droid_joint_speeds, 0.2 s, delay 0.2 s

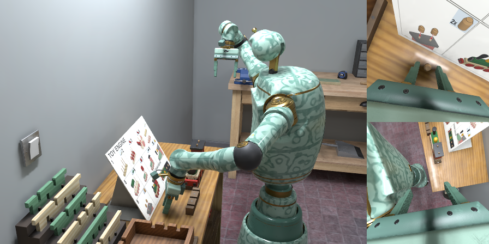R joints 150 58 -90 129 -70 103 -36, 270 -158 423, 4 33 -94, 99 -13 0, 80. L joints 80 65 -96 104 -137 70 35, 499 357 18, 29 2 -96, 11 -99 1, 40. Torso joints 314. Base. Camera 353 1619 843, 6 -93 -35, -100 -7 1

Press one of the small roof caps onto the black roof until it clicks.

[0.00, 0.00, 0.00, 0.00, 0.00, 0.00, 0.00, 0.27, 0.00, 0.00, 0.00, 0.00, 0.00, 0.00, 0.00, 1.00, 0.000, 0.000, 0.000, 0.00]
